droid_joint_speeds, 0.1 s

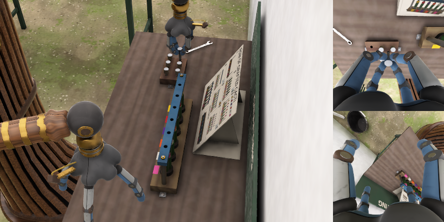R joints 86 94 -82 104 96 -97 -72, 558 -594 380, 0 0 -100, 0 100 0, 195, tips 0 -110 179, 109 0 179, 0 109 179, -109 0 179. L joints 61 87 -102 108 -97 80 3, 637 338 178, 0 1 -100, 70 -71 0, 18, tips 0 19 179, 19 0 178, 0 -19 180, -19 0 180. Torso joints 413. Base. Camera 859 -1196 1328, -13 69 -71, 99 17 -2

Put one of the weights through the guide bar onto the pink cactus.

[-0.01, 0.05, 0.06, -0.03, 0.06, -0.04, -0.01, 0.00, 0.000, 0.000, 0.000, 0.000, 0.000, 0.000, 0.000, 0.000, 0.000, 0.000, 0.000, 0.000, -0.37, 0.16, 0.20, 0.07, 0.21, 0.14, 0.41, 0.98, 0.000, 0.000, 0.000, 0.000, 0.000, 0.000, 0.000, 0.000, 0.000, 0.000, 0.000, 0.000, -0.047, 0.000, 0.000, 0.00]
